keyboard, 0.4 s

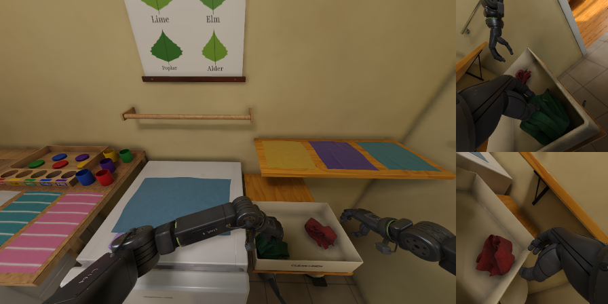R 436 532 300, -3 98 17, -18 -18 97, 36, tips 13 15 105, 18 63 105, 3 64 106, -11 64 102, -23 66 92. L 154 569 271, 5 100 6, -100 5 -3, 0, tips 15 -39 102, 18 -52 106, 2 -48 105, -10 -43 102, -24 -44 92. Base. Head 0 34. Camera 663, 0 57 82, 100 0 0

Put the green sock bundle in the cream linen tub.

L> d22 f12 s4 k2 e1 j6 index 0 1 0 middle -1 1 -1 ring 0 1 0
